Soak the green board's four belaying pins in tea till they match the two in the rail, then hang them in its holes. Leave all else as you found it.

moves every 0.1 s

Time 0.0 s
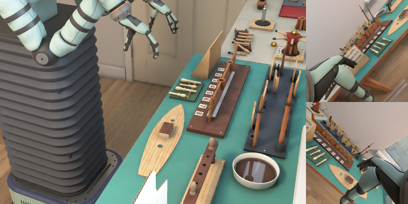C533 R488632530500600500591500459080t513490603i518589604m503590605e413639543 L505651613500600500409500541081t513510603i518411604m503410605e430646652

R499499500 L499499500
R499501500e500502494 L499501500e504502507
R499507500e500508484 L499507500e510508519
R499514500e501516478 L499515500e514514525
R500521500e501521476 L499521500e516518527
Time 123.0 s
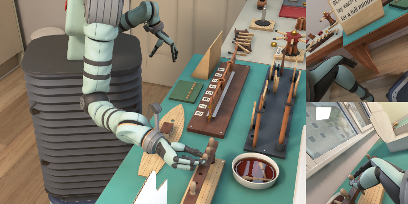C533 R526664444599517498497503400002t513528605i513548606m505537557e449677530 L507694640478596484403478500081t513510603i518411604m503410605e430675670

Rt500499500i500501500m500500501
Rt500498500m500500501
Rt500498499i500502499
Rt500498500i500503500
Rt501497500
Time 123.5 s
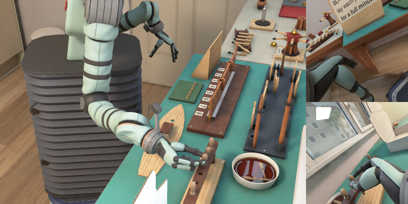C533 R526664444598517498497503400006t512525605i513551606m505537558e449677530 L507694640478596484403478500081t513510603i518411604m503410605e430675670

Rt500499500i499504500m500500501
Rt500501500m500500502
Ri500501500m500499503
hold
Rm500500502
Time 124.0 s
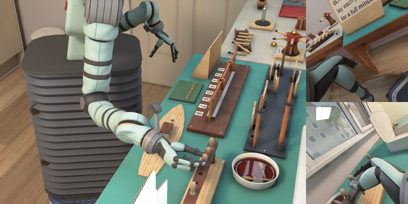C533 R526664444598517498497503400007t513525605i513553606m505536561e449677530 L507694640478596484403478500081t513510603i518411604m503410605e430675670

hold
hold
R495489500
R491481500499499500500
R491480501496496500500
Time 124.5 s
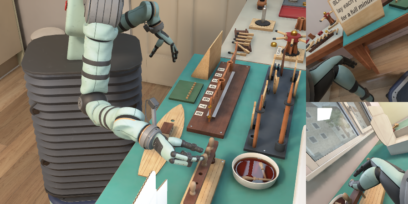C533 R523659444598517499499502400007t513525605i513553606m505537562e448677529 L507694640478596484403478500081t513510603i518411604m503410605e430675670

R493483501493492500500
R499487500489489500500e480491480
R504493500487488501500
R506495500487487501500
R507495500487486501500
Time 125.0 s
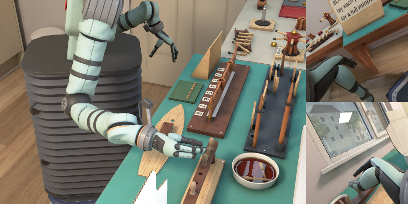C533 R525655444596521517521480404007t513525605i513553606m505537562e437672518 L507694640478596484403478500081t513510603i518411604m503410605e430675670

R507495500487487501500
R506494501486487501500
R507494501486486501500
R507494501487487501500
R507494501487487502500
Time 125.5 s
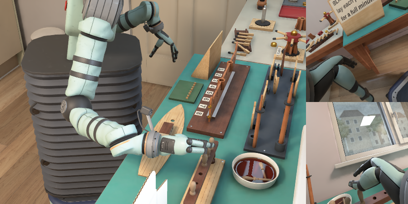C533 R529653445589530534544458421007t513525605i513553606m505537562e439668507 L507694640478596484403478500081t513510603i518411604m503410605e430675670

R507494501487487502500
R507494501487487501500
R507494501487487501500
R507493502487487501500
R507493502486487501500
